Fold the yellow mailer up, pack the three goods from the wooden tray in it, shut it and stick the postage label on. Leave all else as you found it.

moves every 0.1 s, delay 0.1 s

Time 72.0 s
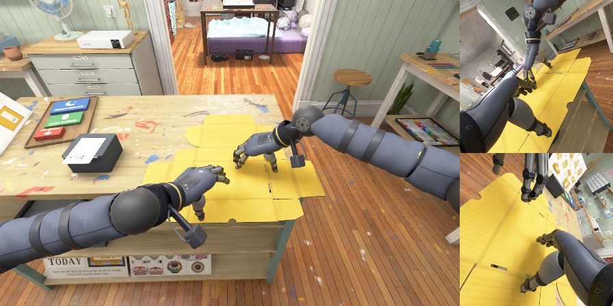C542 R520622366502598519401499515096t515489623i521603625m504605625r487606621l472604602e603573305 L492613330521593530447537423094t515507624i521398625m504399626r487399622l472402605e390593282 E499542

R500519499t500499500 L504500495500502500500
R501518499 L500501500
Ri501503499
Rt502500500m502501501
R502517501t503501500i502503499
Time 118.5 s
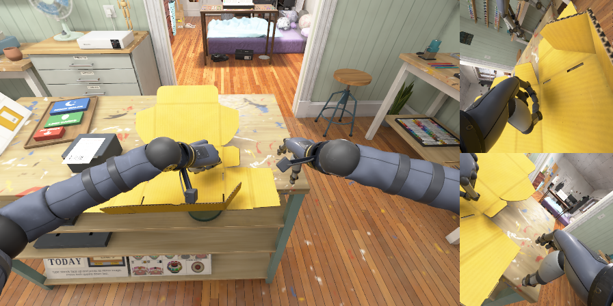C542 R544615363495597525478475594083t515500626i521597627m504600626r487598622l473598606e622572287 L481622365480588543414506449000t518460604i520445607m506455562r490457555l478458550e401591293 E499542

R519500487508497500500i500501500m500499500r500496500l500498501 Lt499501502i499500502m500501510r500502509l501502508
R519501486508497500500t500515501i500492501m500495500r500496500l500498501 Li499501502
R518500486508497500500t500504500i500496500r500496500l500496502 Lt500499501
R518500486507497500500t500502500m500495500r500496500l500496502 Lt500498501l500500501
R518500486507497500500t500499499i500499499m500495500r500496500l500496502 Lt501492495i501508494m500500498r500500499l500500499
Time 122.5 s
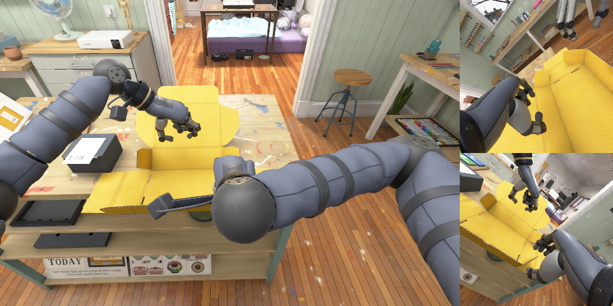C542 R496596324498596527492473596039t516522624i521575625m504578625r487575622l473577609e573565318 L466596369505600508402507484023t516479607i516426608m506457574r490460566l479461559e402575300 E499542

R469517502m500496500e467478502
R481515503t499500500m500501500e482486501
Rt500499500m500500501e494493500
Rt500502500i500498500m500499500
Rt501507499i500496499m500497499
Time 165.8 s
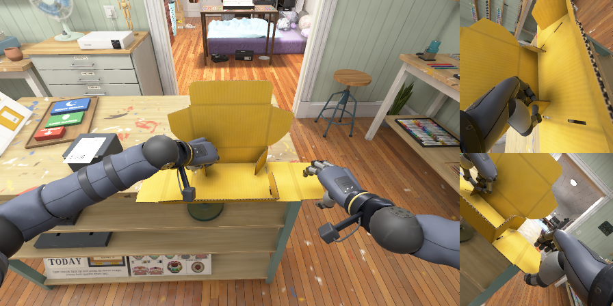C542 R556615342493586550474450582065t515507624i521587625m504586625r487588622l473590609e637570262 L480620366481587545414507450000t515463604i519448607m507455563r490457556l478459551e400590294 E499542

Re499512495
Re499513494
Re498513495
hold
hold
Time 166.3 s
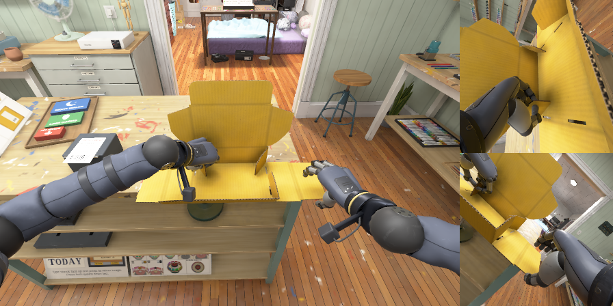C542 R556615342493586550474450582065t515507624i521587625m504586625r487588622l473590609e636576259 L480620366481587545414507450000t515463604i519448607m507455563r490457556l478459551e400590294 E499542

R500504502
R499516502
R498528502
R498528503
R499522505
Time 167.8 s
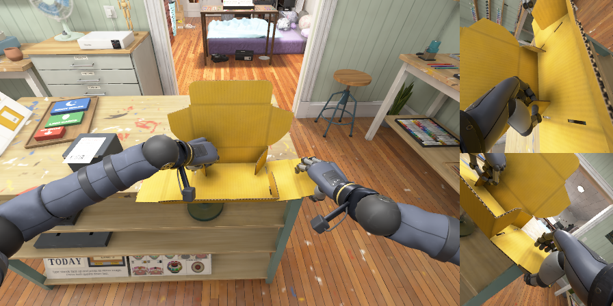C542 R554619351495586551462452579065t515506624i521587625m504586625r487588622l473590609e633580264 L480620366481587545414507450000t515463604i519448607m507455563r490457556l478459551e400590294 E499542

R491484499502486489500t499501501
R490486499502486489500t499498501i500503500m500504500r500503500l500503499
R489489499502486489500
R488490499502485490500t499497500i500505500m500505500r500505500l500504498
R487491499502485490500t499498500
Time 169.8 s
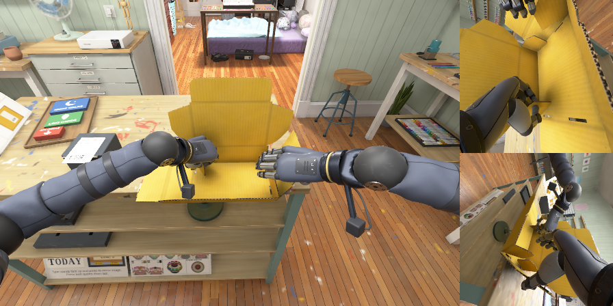C542 R533603343495576565401489504091t515494624i521600625m504599625r487599622l472597606e630566277 L480619366480588543414505450000t515463605i519449607m507455563r490457556l478459551e400589294 E499542

hold
L500501501
R499500500500499499500 L500501502
R497500498501494498500t500501501 L500501502
R494500496503488497500t500500501 L500501501
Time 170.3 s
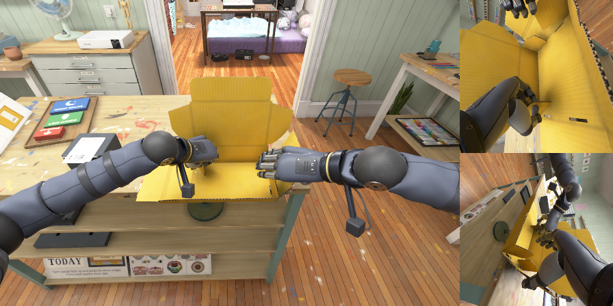C542 R533603343495576565401490504088t515496624i521600625m504599625r487599622l472597606e630566277 L480619366480588543414505450000t515463605i519449607m507455563r490457556l478459551e400589294 E499542

R493500495504485496500
R492500494504485496500e498492504
R492500494504484496500t500502500
R492500494504484496500
R494501495504485496500
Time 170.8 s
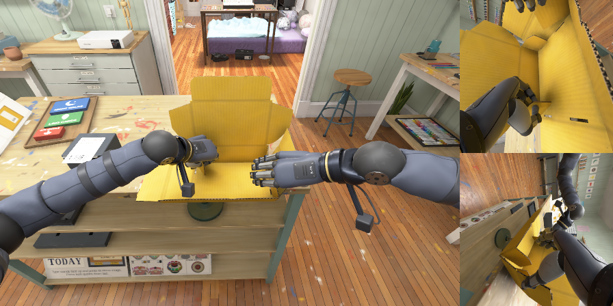C542 R529603340483572567402497478090t515494625i521600625m504599625r487599622l472597606e630563278 L480618366480588543414505450000t515463605i519449607m507455563r490457556l478459551e400589294 E499542

R495501495504485496500l500502499
R497502495504485497500
R498503495504484497500 L500502500
R499504495505484497500 L500506499
R498504494505485498500 L500511498
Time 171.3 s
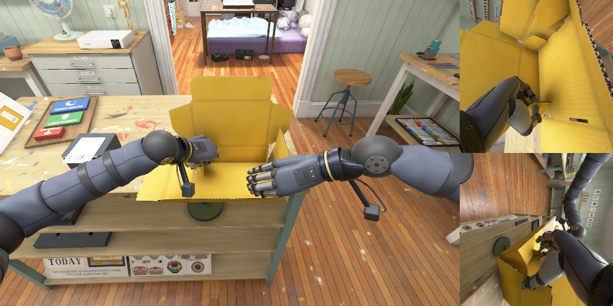C542 R527603337468569565413506452091t515494624i521600625m504599625r487599622l473598606e629563279 L480618366480588543414505450000t515463605i519449607m507455563r490457556l478459551e400589294 E499542

R498503496503490499500 L500515497
L500518496
L500519496
R500501502
Rt499504501
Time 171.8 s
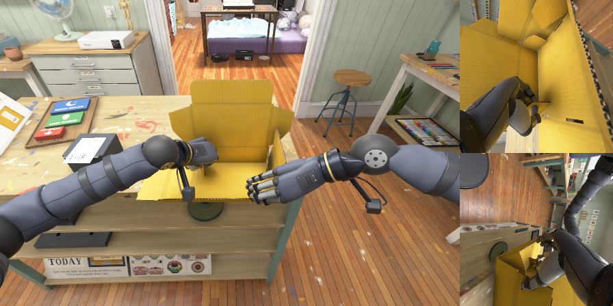C542 R526604335460566564421510440092t515493624i521600625m504599625r487599622l473598606e629565280 L480620366481587545414507450000t514463604i519449607m507455563r490457556l478459551e400590294 E499542

hold
R500501502500499499500
R501503501503496495500
R502505501507492491500t499504501
R502505501508491490500
R501505501507493492500
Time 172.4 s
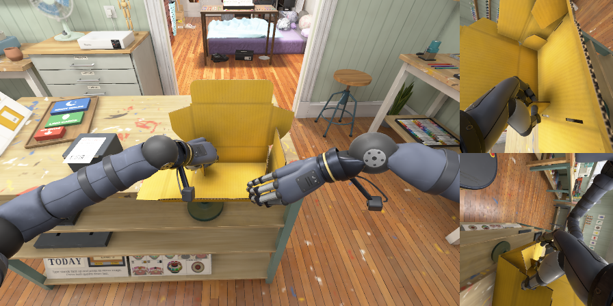C542 R526605335461565565425519436091t515494624i521600625m504599625r487599622l473598606e628564281 L480620366481587545414507450000t514463604i519449607m507455563r490457556l478459551e400590294 E499542

R500504501504496495500
R499502502502500496500
R498501503501504498500
R496502504501507499500e498494504
R494502506501512498500
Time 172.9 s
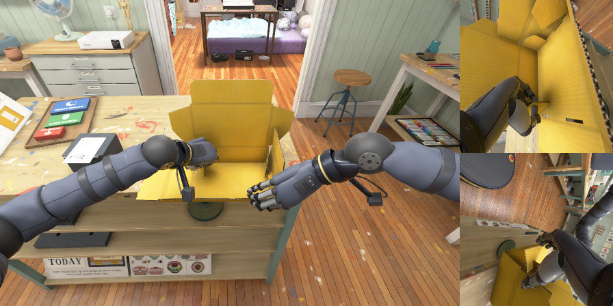C542 R527606335465564569430531435090t516495625i521600625m504599625r487599622l473598606e627564283 L480620366481587545414507450000t514463604i519449607m507455563r490457556l478459551e400590294 E499542

R493502507500516498500t498502500
R492502508500518499500
R492501508501518499500
R490501506501511499500t497502500i499498500
R488501504
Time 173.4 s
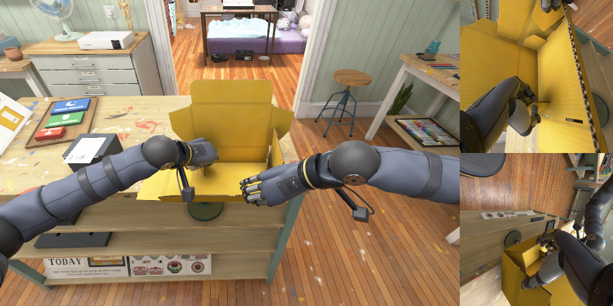C542 R524606338487563576416533458089t516495625i522601625m503597625r487599622l473598606e623562288 L480620366481587545414507450000t514463604i519449607m507455563r490457556l478459551e400590294 E499542

R487501503500501500500i498498500m501504499
R486502503499501502500m502506499
R486504503498500504500i497499500
R487504503497500507500t496504501i497501501m502509500r500503500l499503498
R491502504494500511500m502509500
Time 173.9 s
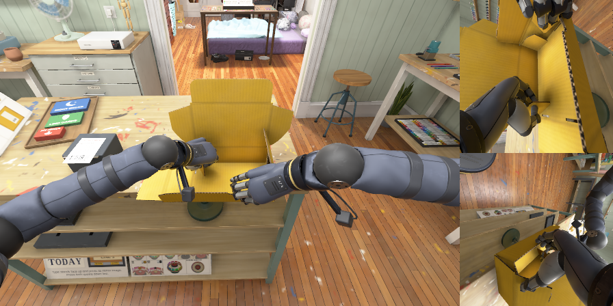C542 R518606338489564576413530462094t516489623i522599625m503596625r487599622l473598606e619564293 L480620366481587545414507450000t514463604i519449607m507455563r490457556l478459551e400590294 E499542

R495498505491500513500t496510503m501507500
R498495507489501515500t497514504i499499500m499499500
R499495508489501515500t500515504i500502499m499499500r500497500l500501500
R499495507489500515500t501518505i501501500m499497501
R498495507489500516500t501516504m500498500
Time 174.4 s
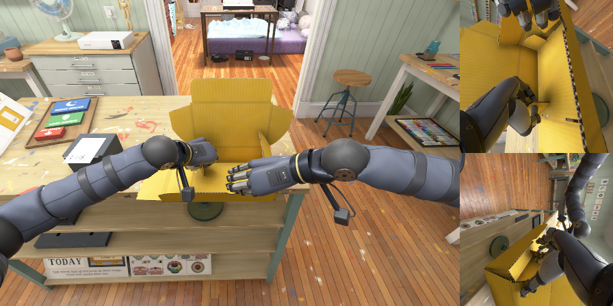C542 R516604339476570567408504462096t514485622i519598626m504604625r487602622l473598606e622566290 L480620366481587545414507450000t514463604i519449607m507455563r490457556l478459551e400590294 E499542

R498496508489500515500m500498500
R499497509489500514500t501515504
R499497510487501513500t500506502i501501499r500503500l499503499
R500497512486501513500t500507502
R500498514486501513500t501508502l500502499
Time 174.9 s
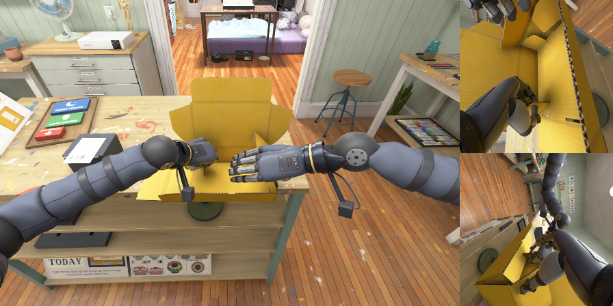C542 R516600341461575553409475467096t515487623i521600626m504602625r487600622l472599605e624569286 L480620366481587545414507450000t513463604i519449607m507455563r490457556l478459551e400590294 E499542

R501498514485502513500t501507502i500499500m500498500r500498499l500499500e498511500
R502498513485502513500t500508502
R501499513486501512500t500510503i500497501m500499500r500496500l500497501
R500502511489500508500t500515504i500495501m500499500
R500505510493500504500t499516504m500498500r500495500l500497502
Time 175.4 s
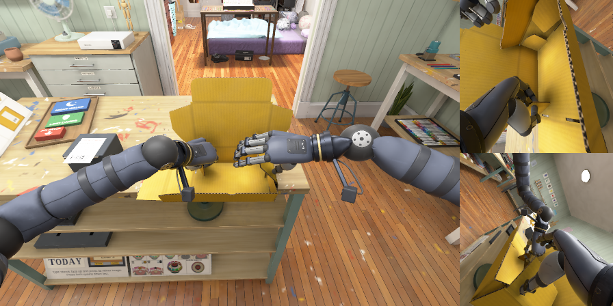C542 R517597345448577536415451482096t516486622i521599626m504600625r487599621l472599605e624573286 L480620366481587545414507450000t513463604i519449607m507455563r490457556l478459551e400590294 E499542

R500506509495499503500t499518503i500495500
R499507508496499502500t498514503i500499500r500498500
R499507508496499502500t498515502i500498500m500499500r500499500
R498507508496499502500t498512502m500499500r500499500l500498501
R498507508496499502500t497514502i500498500m500498500
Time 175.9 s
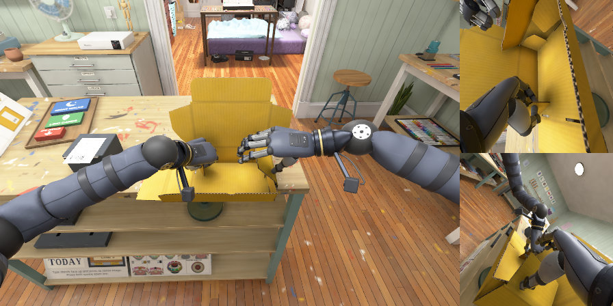C542 R519597347447580529415448488088t518493624i521594626m504598625r487595622l472596607e623574287 L479620366481587545414507450000t513463604i519449607m507455563r490457556l478459551e400590294 E499542

R499508508496499502500t497511501r500499500
R499508509496499502500t497513501i500498500m500498500r500499500
R499508509496498502500t496510501i500499500m500499500r500498500l500499500
R498508509496499503500t496512501i500498500m500498500r500498500
R498508508496499503500t495509501i500499500r500498500l500499501
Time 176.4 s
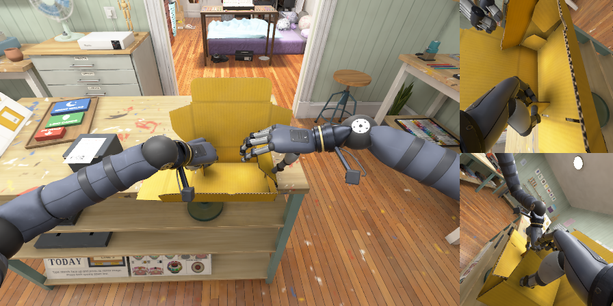C542 R520597349448582522415448492081t520498625i521591626m504596625r487593621l472594608e621573289 L479620366481587545414507450000t513463604i519449607m507455563r490457556l478459551e400590294 E499542

R499509509496499502500t495512501i500498500m500498500r500498500
R499509509497499502500t495509501i500499500l500498501
R499509508497499502500t495511501i500498500m500498500r500498500
R499509508496499502500t495508500i500499500m500499500
R499508508496499502500t495506500i500501500
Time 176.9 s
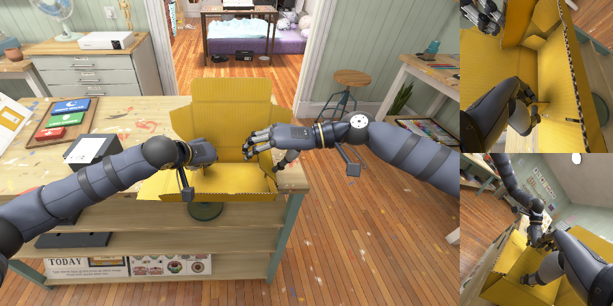C542 R521598351448584516414448496075t520501625i521589626m504594625r488590621l473591609e620574290 L480620366481587545414507450000t513463604i519449607m507455563r490457556l478459551e400590294 E499542

R499508508496499502500t495505500i500501500
R500508508496499502500
R500508509497500502500
R500508509497500501500
R501509509496499499500
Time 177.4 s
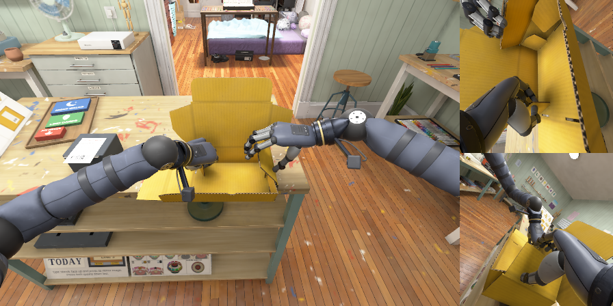C542 R522599352449585510414448500072t522504625i521589626m504593625r488589621l473591608e619574292 L480620366481587545414507450000t513463604i519449607m507455563r490457556l478459551e400590294 E499542

R501509509496498496500
R502509509497498492500e493490510
R502509509497498490500e492485512
R503508509497498490500t493502500i500496500m500497500r500498500l500498501e491487512
R502504506498498493500r500496500l500496501e493494508
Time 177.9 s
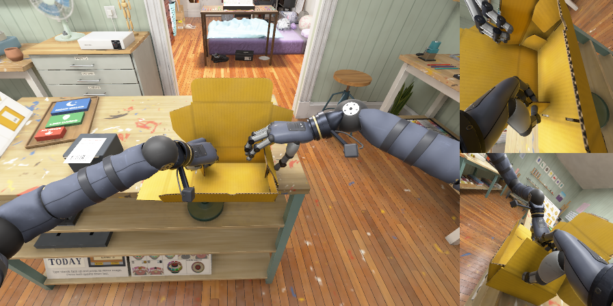C542 R524601354460591503409460502070t518506625i521589626m504593625r488589621l472591608e616569296 L480620366481587545414507450000t513463604i519449607m507455563r490457556l478459551e400590294 E499542

hold
Ri500499499m500498500r500497500l500498500
Rt500503499i500499499m500498500l500499500
R500501502i500499500m500498500r500498500l500498500
Rt500505499i500497500m500497500r500497500l500497500
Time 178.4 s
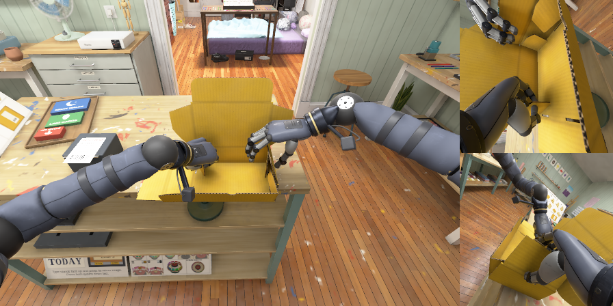C542 R524602355465594501406465501062t515510625i521585625m504589625r488585621l473587609e614567298 L480620366481587545414507450000t513463604i519449607m507455563r490457556l478459551e400590294 E499542

Rt500506500i500496500m500496500r500496500l500496500
Rt500506500i500496500m500496500r500496500l500496500
Rt500506500i500496500m500496500r500496500l500496500
Rt500507500i500496500m500496500r500496500
Rl500497500
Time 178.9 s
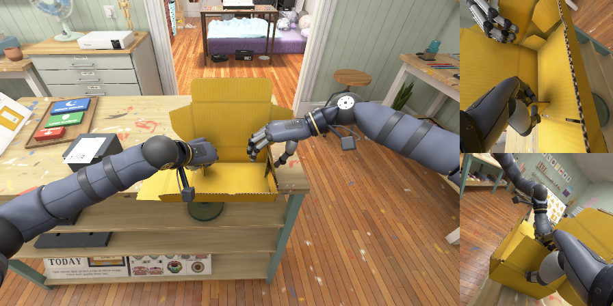C542 R525602355465594501406465501054t515512625i521579626m504584625r488579621l473580609e614567298 L480620366481587545414507450000t513463604i519449607m507455563r490457556l478459551e400590293 E499542

Rt500508499i500497499m500497499r500497500
Rt500508499m500497499r500497500l500497500
Rt500508499i500498500
Rt500508499m500498500r500498500
Ri500499500
hold
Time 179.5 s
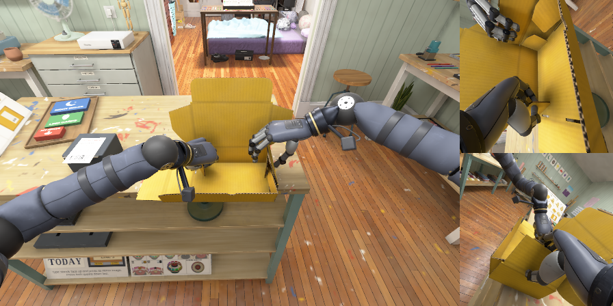C542 R525602355465594501406465501047t515515624i521575625m504578625r488574621l473577609e614567298 L480620366481587545414507450000t513463604i519449607m507455563r490457556l478459551e400590293 E499542

hold
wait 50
R503489501
R507477501t500501500i500505501m500504501r500506501l499504500
R510472502t500490501i500512501m500510501r500513501l500511500
R512474502499500501500t500484500i500515500m500512500r500516500l500512499
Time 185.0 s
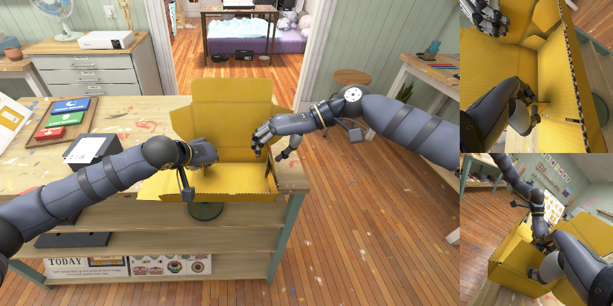C542 R527595355465594501406465501046t515518624i521577626m504580625r488577622l473579610e615566297 L480620366481587545414507450000t513463604i519449607m507455563r490457556l478459551e400590294 E499542

R513481502499500502500t500487500
R514491502500499504500t500497500i500501500m499500500r500502499l500502500
R519499501500499508500t500501500i500498500m500498500l500499501e510505489
R524505501500499511500t500504500i500496500m500496500r500497500e512511485
R526508501500499512500t500504500i500499500m500499500r500497500l500499500e511514485
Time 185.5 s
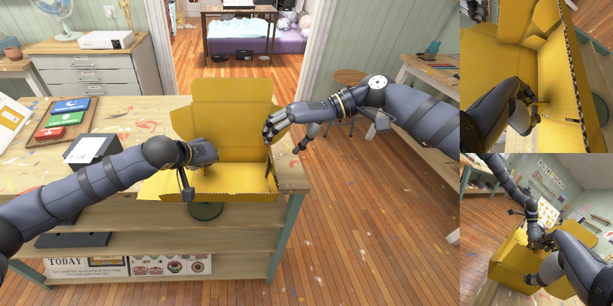C542 R535588355457590500410457500067t515506624i521587625m504588625r488588621l473589609e619564294 L480620366481587545414507450000t513463604i519449607m507455563r490457556l478459551e400590294 E499542

R522511501499499511500t500511500i500495500m500498500r500498500e508513488
R514513501499499508500t500501500i500499500e504511493
R507517502500499505500t500499500m500499500r500499500l499502499e500513497
R501523502t500496500m500499500e498515498
R497527502t500498500l499502499e497513500
